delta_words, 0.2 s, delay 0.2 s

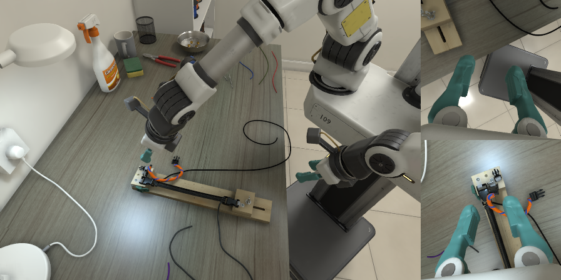R -134 484 372, -40 91 13, 32 0 95, 28. L 238 495 324, -33 86 38, 75 0 66, 36. Camera 641, 1 77 64, 100 -2 0

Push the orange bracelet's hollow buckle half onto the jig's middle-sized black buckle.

done
